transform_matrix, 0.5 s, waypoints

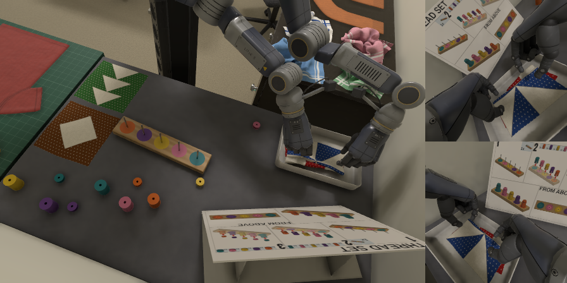R 538 217 73, 11 49 -86, 93 -36 -8, 14, tips 15 26 124, 16 67 125, 6 44 74, -10 40 66, -21 39 59. L 606 302 72, -11 2 -99, -63 77 8, 14, tips 15 -26 124, 15 -68 125, 6 -44 74, -10 -40 66, -21 -39 59. Base. Camera 758 -247 740, -43 25 -87, 37 93 9
right matrix: 0.353 0.929 0.113 0.538 0.791 -0.361 0.493 0.217 0.499 -0.084 -0.862 0.073; gripper: 0.014; thumb: 0.015 0.026 0.124; index: 0.016 0.067 0.125; middle: 0.006 0.044 0.074; ring: -0.010 0.040 0.066; little: -0.021 0.039 0.059
left matrix: -0.767 -0.632 -0.108 0.606 -0.638 0.770 0.020 0.302 0.071 0.084 -0.994 0.072; gripper: 0.014; thumb: 0.015 -0.026 0.124; index: 0.015 -0.068 0.125; middle: 0.006 -0.044 0.074; ring: -0.010 -0.040 0.066; little: -0.021 -0.039 0.059
base: 0.000 0.000 0.000

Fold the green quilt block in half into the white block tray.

right matrix: 0.353 0.929 0.113 0.537 0.791 -0.361 0.493 0.218 0.499 -0.084 -0.862 0.143; thumb: 0.015 0.025 0.124; index: 0.015 0.067 0.125; middle: 0.006 0.044 0.075
left matrix: -0.767 -0.632 -0.107 0.605 -0.638 0.770 0.020 0.302 0.070 0.084 -0.994 0.142; index: 0.015 -0.067 0.125
